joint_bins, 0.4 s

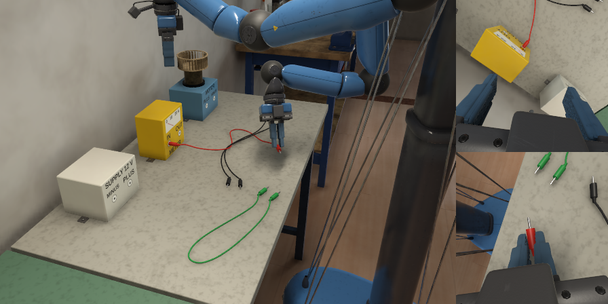R joints -1 -19 120 32 -104 -91, 295 -100 89, -9 51 -85, 98 18 0, 11. L joints -32 62 55 0 -115 -136, 623 -130 355, 2 -1 -100, -22 98 -1, 94. Torso joints 804. Base. Camera 384 1091 733, 5 -87 -49, -100 -5 -1

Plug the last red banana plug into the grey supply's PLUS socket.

133 127 128 129 126 123 0 125 130 124 127 130 130 255 128 156 192 111
